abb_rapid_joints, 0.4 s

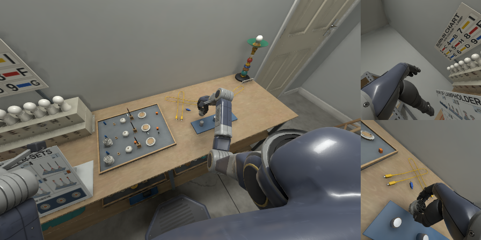R joints 17 29 13 77 14 -74 -34, 562 -369 100, 0 1 -100, 100 5 0, 32, tips 15 22 124, 24 68 125, 6 69 126, -10 43 56, -22 41 51. L joints 82 27 -73 134 -39 -82 34, 398 458 392, 34 71 -62, -45 -46 -77, 96, tips 15 12 123, 21 -106 124, 4 -106 125, -13 -107 122, -28 -104 102. Torso joints 610. Base. Head -22 52. Camera 102 -28 714, 57 -23 -79, -38 -93 0
T_ROB_R: MoveAbsJ [17.3,29.2,13.5,76.9,14.0,-74.3,-33.9], vmax, fine, tool0;
T_ROB_R: g_MoveTo 31.7;
T_ROB_R: Set_thumb [15.1,22.2,124.3];
T_ROB_R: Set_index [23.6,68.3,125.3];
T_ROB_R: Set_middle [6.2,69.5,125.9];
T_ROB_R: Set_ring [-9.9,42.6,55.9];
T_ROB_R: Set_little [-21.8,41.4,50.9];
T_ROB_L: MoveAbsJ [82.4,27.5,-73.1,134.3,-39.5,-81.8,33.7], vmax, fine, tool0;
T_ROB_L: g_MoveTo 96.0;
T_ROB_L: Set_thumb [15.0,12.0,123.1];
T_ROB_L: Set_index [21.1,-105.7,124.2];
T_ROB_L: Set_middle [4.0,-106.2,125.3];
T_ROB_L: Set_ring [-12.5,-106.9,121.5];
T_ROB_L: Set_little [-28.1,-104.4,102.2];
Set_torso [610.3];
Set_base [0.0,0.0,0.0];
Set_head [-22.1,52.2];

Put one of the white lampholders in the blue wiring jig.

T_ROB_R: MoveAbsJ [29.9,36.5,16.3,68.9,18.3,-79.8,-48.9], vmax, fine, tool0;
T_ROB_R: g_MoveTo 16.7;
T_ROB_R: Set_thumb [17.1,44.2,118.2];
T_ROB_R: Set_index [22.1,58.4,122.9];
T_ROB_R: Set_middle [6.1,56.7,120.9];
T_ROB_R: Set_ring [-10.0,42.9,55.8];
T_ROB_R: Set_little [-21.4,41.5,50.8];
Set_base [-0.1,-0.2,0.0];
